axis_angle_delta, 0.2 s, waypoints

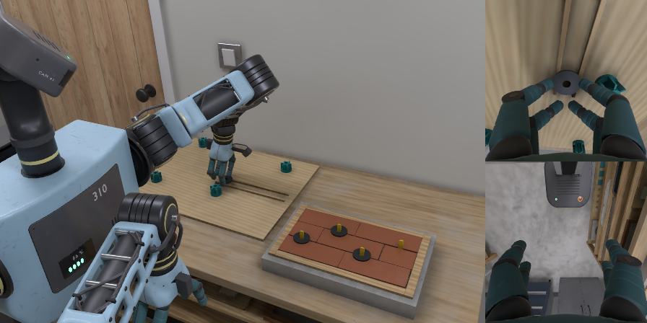R 284 -20 212, 0 0 -100, 0 100 0, 112, tips 19 -66 131, 19 66 131, -19 66 131, -19 -66 131. L -26 627 32, -15 -2 -99, 16 -99 0, 34, tips 19 26 131, 19 -25 131, -19 -12 128, -19 11 128. Base. Camera 676 -406 832, -44 73 -52, 88 47 -7

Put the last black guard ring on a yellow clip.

right position: 0.0 0.0 0.0
left position: 0.5 0.0 3.8; rotation: -0.14 0.15 -0.98 0.2; gripper: 1.9; thumb: 0.0 -1.0 -0.2; index: 0.0 1.4 -0.4; middle: 0.0 0.1 0.0; ring: 0.0 0.0 0.0
base: 0.0 0.0 0.0
